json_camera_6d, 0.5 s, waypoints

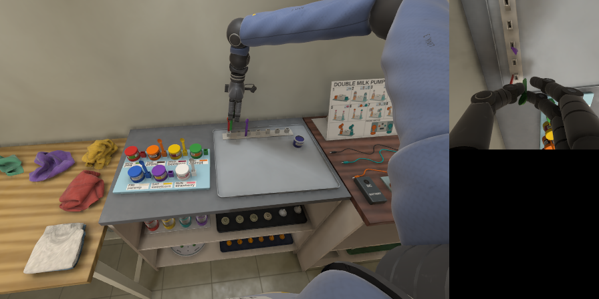R 43 -160 930, -6 72 69, -6 68 -73, 2, tips 0 -10 175, 15 20 178, -15 10 175. Base. Head -15 46. Camera 720, 0 -69 -72
{"arm": {"position": [0.043, -0.160, 0.930], "rotation": [0.997, 0.081, -0.005, -0.059, 0.684, -0.727], "gripper": 0.002, "thumb": [0.000, -0.010, 0.175], "index": [0.015, 0.020, 0.178], "middle": [-0.015, 0.010, 0.175]}, "base": [0.000, 0.000, 0.000], "head": [-0.265, 0.803]}

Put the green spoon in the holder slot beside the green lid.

{"arm": {"position": [0.009, -0.144, 0.904], "rotation": [0.786, 0.480, -0.390, -0.614, 0.529, -0.586], "gripper": 0.000, "thumb": [0.000, -0.008, 0.174], "index": [0.015, 0.020, 0.178], "middle": [-0.015, 0.006, 0.173]}, "base": [0.000, 0.000, 0.000], "head": [-0.265, 0.803]}
